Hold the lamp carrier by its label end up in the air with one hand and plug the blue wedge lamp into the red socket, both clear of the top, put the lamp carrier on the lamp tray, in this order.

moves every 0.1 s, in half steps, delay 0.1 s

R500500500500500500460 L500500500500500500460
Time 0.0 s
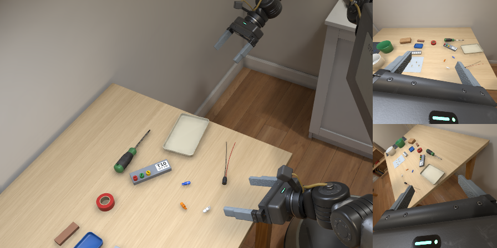C546 R513737550430550449451518585110e608689627 L512714398419541542554525581110e597667314

R494502492502500499460 L496502508494502502460
R483506480503500498460 L489504523485508503460e461484518
R465514459504502495460 L477510549470516507460e425474533
R444524437507502492473 L464518576455526510460e388460560
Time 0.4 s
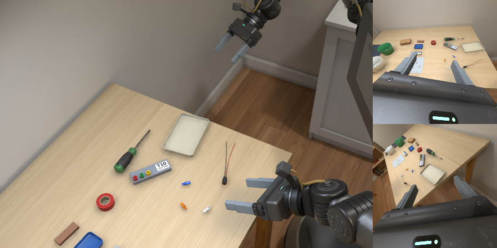C546 R511737548431551449451518585083e606693627 L511715400419542542556531577079e594665315

R428528419510502490500 L456522599441532514462e358456584
R421530409513502491500 L457526611432536515500e349460606
R420528405513504491500 L464526616427540516500
R425528404515504489500 L475526615426540517500
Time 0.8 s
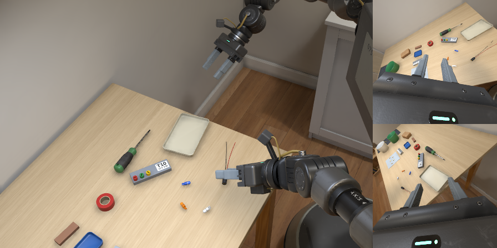C546 R497743532433558454453515587063e582714617 L503719419424551540565561545034e569657330

R426526406515504489500 L486524612424542518500
R426528406513502491500 L496526612424542518500
R424530407512502489500 L503528609424542518500e442428719
R424530407512504489500 L513530605423542520500
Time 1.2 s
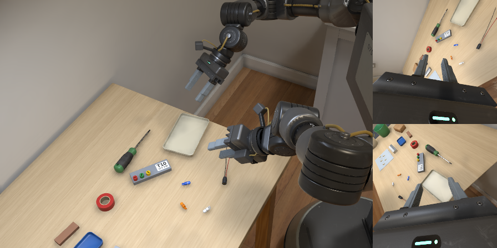C546 R483748514437566460455511589063e555722596 L500724441428561532561578490034e548644363

R424530407512504489500 L523528599424540518500
R424530407513504491500 L531526594427538516500
R424530407513504491500 L531522576441532514500
R424530407513504491500 L526516555455524510500
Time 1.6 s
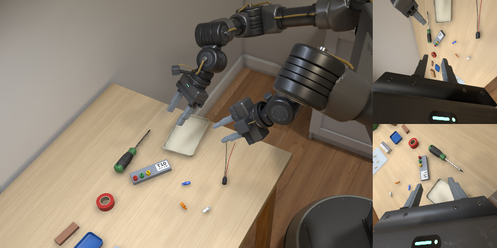C546 R467754496441574467458507590063e537721573 L504730460427565520542566439034e544634406

R423530405513504491500 L515510531473514507500e510506572
R423530405513504491500
R427536414511504492500
R435544429508502491500
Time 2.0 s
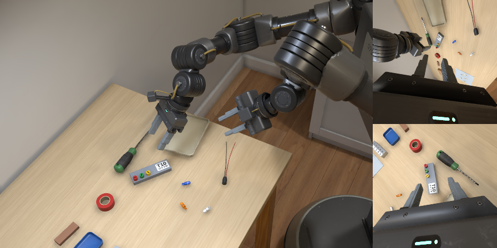C546 R453760477446580474459502591063e527715547 L507732466426565516534557425034e546635423

R452554451505502496500
R467562475502502499500
R478562491
R486550498 L501500502
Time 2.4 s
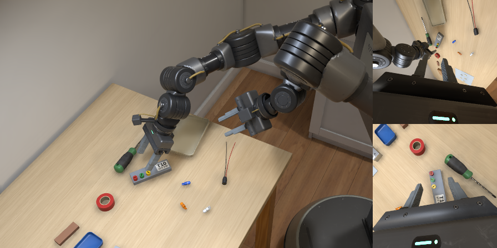C546 R444770468449583478460500592063e525712527 L507732466426565516534557425034e546635423

R493532500
hold
hold
hold
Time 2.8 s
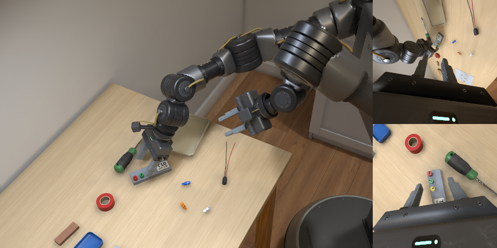C546 R443776468449583478461500592063e526714524 L507732466426565516534557425034e546635423

hold
R497508500
R496518498
R495530496
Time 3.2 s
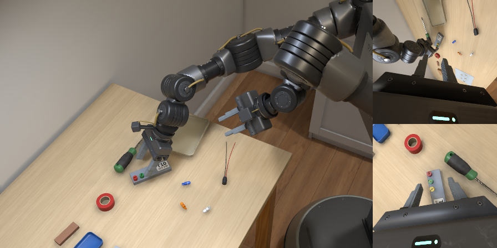C546 R443776468449583478461500592063e526714524 L507732466426565516534557425034e546635423

R496536498
R496536498
R496530498
R497520500501500502500
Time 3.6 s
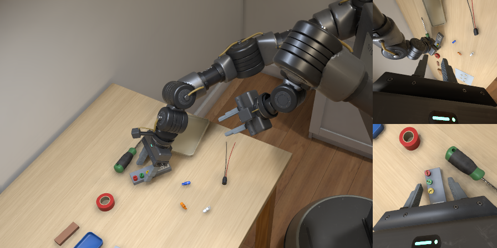C546 R442783467449583478461501592063e527717521 L507732466426565516534557425034e546635423

R499512498
hold
hold
hold
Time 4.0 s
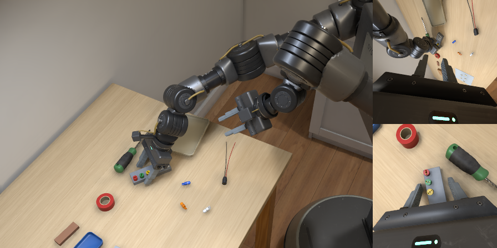C546 R441785467448583478461500592063e527718519 L507732466426565516534557425034e546635423

R500500500500500500466
hold
hold
hold
hold
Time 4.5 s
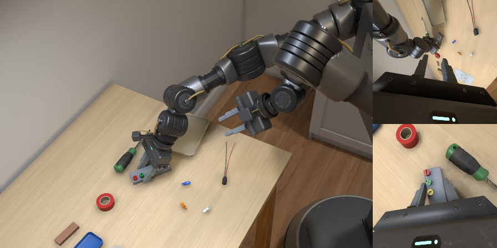C546 R441785467448583478461500592041e527718519 L507732466426565516534557425034e546635423

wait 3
R500488500
R500472500
R501450502
R506434501498502497500
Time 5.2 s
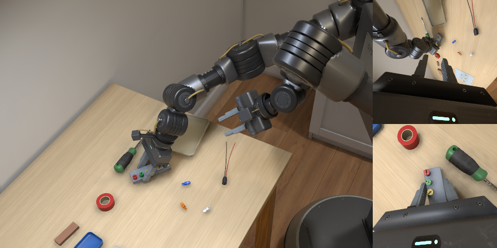C546 R441783467448583478461500592041e527717520 L507732466426565516534557425034e546635423

R518432504492510489500
R532440506485522479500 L500500500
R553456511474534467500 L491508502
R568468512466544458500 L481516504
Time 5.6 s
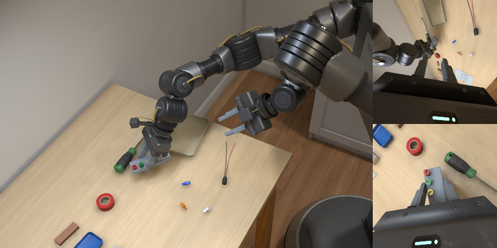C546 R444771468452585477467507594041e525712524 L507732466426565516534557425034e546635423

R578476515462550451500 L470526507
R579480514462550451500 L463532510e465546483
R579478514459552451500e502514550 L463532507e459558475
R578478512459552451500e503508562 L468530506e466552478
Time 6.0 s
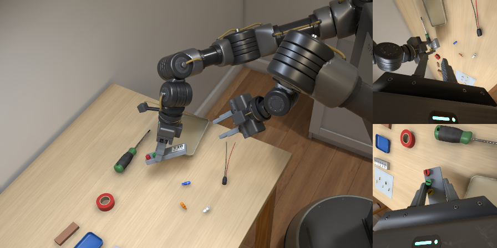C546 R458765470468589468503534594041e525714531 L502736467426565516534557425034e542640421

R578478512462550451500e505504571 L476522505
R573478511464544454500e508506571 L484514505
R559482509471534464500e509508560
R542488506480524473500e509504546
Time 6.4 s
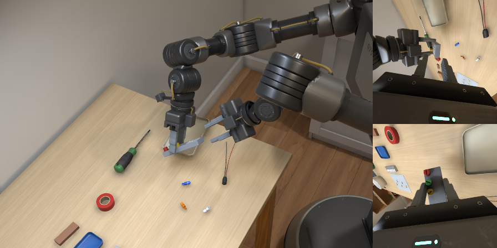C546 R472761472482587454544549575041e526716544 L496741468426565516534557425034e537648418

R521494502488514484500e506500528
Re503500510
R502500499
L500500500
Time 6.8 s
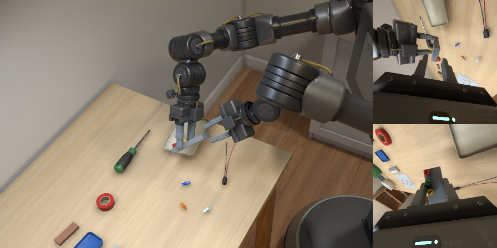C546 R477759473487584447558550564041e528716550 L496741468426565516534557425034e537648418

hold
hold
L493506500
L482516503499500498500
L470528507
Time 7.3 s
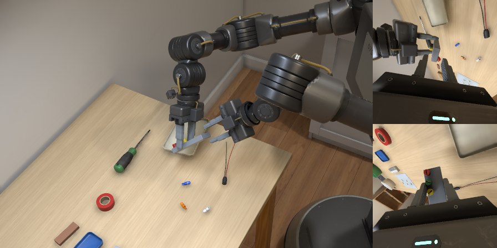C546 R478759473487584447558550564041e528716550 L496741468426565516534557425034e537649418

L462536508
L459538508
L462534508
L473524507
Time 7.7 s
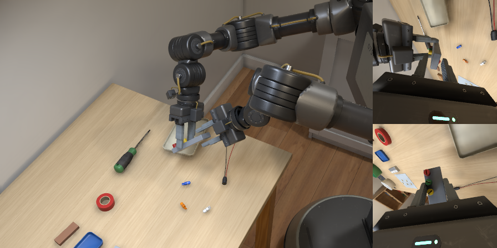C546 R477759473487584447558550564041e528716550 L489748470426566515535556425034e534655417

L484514505
L493506500
L497502500
hold
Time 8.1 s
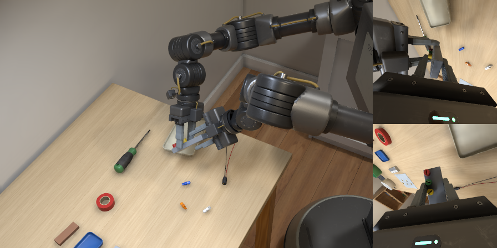C546 R477759473487584447558550564041e528716550 L485751471426566516535556425034e532659417

L500500500500500500466
hold
hold
hold
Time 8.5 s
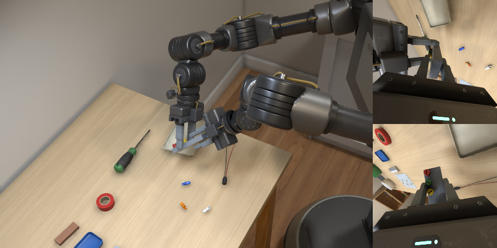C546 R477759473487584447558550564041e528716550 L485752471426566516535556425020e532660417

hold
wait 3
R500500500500500500523
hold
hold
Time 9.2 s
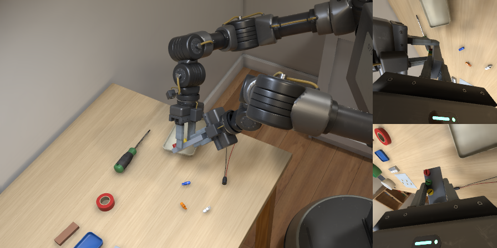C546 R477759473487584447558550564044e528716550 L485752471426566516535556425015e532660417

hold
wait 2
R500494503
R497486512e497480517
R493474525501500502500e495460531
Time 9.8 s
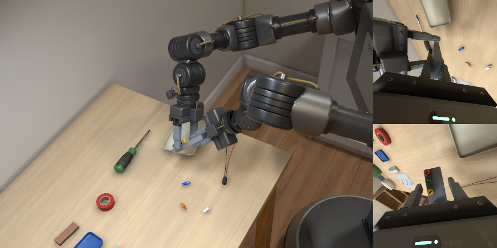C546 R477759473487584447558550565064e528716550 L485752471426566516535556425015e532660417

R490462540502498503500e496444542
R492462536507494510460e496438538 L504498492503500498500
R495476521517488520500e495440524 L508500477508500494500
R503500490529478533500e493446500 L515500449519500489500
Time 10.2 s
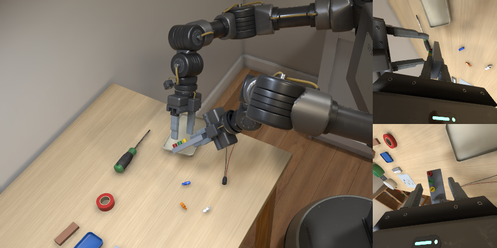C546 R476753479485585449556550566059e527707556 L485752470427566516535557425015e532659416

R511522465540470545500e488444477 L521500417529498481500
R515538447546464553500e484460452 L528502393537496476500
R516542441549462556500 L532502382541496472500
R516538441550462558500 L536500380543496471500
